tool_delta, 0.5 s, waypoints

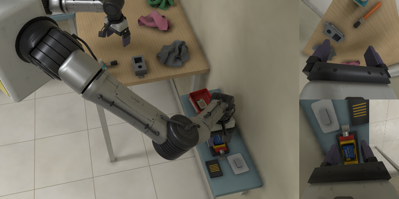R 252 1064 620, 6 96 -29, -98 0 -21, 60. L -157 945 1080, 0 100 0, -75 0 66, 94. Base. Camera 1133, -1 79 61, 100 2 0

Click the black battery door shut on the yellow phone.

R581538529500469501500 L501499500 B500500500
